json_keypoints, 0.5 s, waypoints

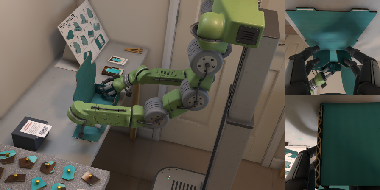R 566 -89 40, 83 3 -55, -4 100 -1, 2, tips 18 -15 144, 18 4 142, -18 3 141, -18 -15 144. L 530 158 36, 7 -64 -76, 100 5 5, 70, tips 18 44 147, 18 -42 147, -18 -44 147, -18 41 147. Base. Camera 62 1290 1135, 16 -78 -61, -96 -26 7
{"right": {"points": [465.8, -92.6, 107.0, 566.1, -100.6, 40.6, 565.3, -78.4, 40.4], "thumb": [18.1, -14.6, 144.2], "index": [18.4, 3.7, 142.0], "middle": [-18.4, 3.5, 141.5], "ring": [-18.4, -14.8, 144.2]}, "left": {"points": [522.1, 235.7, 127.3, 575.1, 160.7, 38.0, 485.2, 156.1, 33.9], "thumb": [18.3, 44.3, 146.9], "index": [18.4, -41.8, 146.8], "middle": [-18.4, -44.0, 146.9], "ring": [-18.4, 41.4, 146.9]}, "base": [0.0, 0.0, 0.000]}

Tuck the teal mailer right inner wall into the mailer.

{"right": {"points": [465.0, -93.4, 96.8, 564.5, -100.0, 29.2, 563.6, -80.0, 28.9], "thumb": [18.9, 10.9, 130.4], "index": [18.4, -27.3, 119.2], "middle": [-18.4, -23.8, 121.9], "ring": [-18.4, 22.6, 120.8]}, "left": {"points": [525.5, 188.6, 122.9, 572.5, 113.2, 33.9, 497.4, 109.3, 29.4], "thumb": [18.3, 36.4, 146.9], "index": [18.4, -33.8, 146.8], "middle": [-18.4, -33.7, 146.9], "ring": [-18.4, 34.3, 146.9]}, "base": [0.2, 0.0, 0.000]}
